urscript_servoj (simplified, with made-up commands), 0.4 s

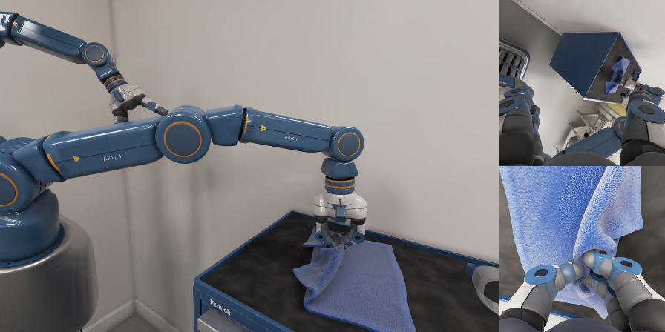R joints 46 54 -4 30 -12 76 -152, 435 -683 1028, 2 -8 -100, -25 97 -8, 0, tips 0 -10 111, 16 11 114, -15 11 114. L joints -58 10 -15 114 4 39 164, 339 -117 1262, 22 -52 -82, 50 -66 56, 115, tips 0 72 116, 15 -71 117, -15 -71 117. Torso joints 245. Camera -103 -807 1305, 81 55 -21, 57 -82 2
right: servoj([0.8081, 0.9470, -0.0767, 0.5284, -0.2112, 1.3326, -2.6506])
right: rq_move(255)
right: set_thumb([0.000, -0.010, 0.111])
right: set_index([0.016, 0.011, 0.114])
right: set_middle([-0.015, 0.011, 0.114])
left: servoj([-1.0205, 0.1670, -0.2666, 1.9875, 0.0619, 0.6822, 2.8543])
left: rq_move(0)
left: set_thumb([0.000, 0.072, 0.116])
left: set_index([0.015, -0.071, 0.117])
left: set_middle([-0.015, -0.071, 0.117])
set_torso([0.245])

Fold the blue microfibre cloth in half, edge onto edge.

right: servoj([0.8071, 0.9739, -0.1068, 0.5265, -0.2533, 1.1847, -2.6357])
right: set_thumb([0.000, -0.004, 0.107])
right: set_index([0.016, 0.004, 0.110])
right: set_middle([-0.015, 0.006, 0.111])
left: servoj([-1.0199, 0.1676, -0.2666, 1.9869, 0.0627, 0.6824, 2.8533])
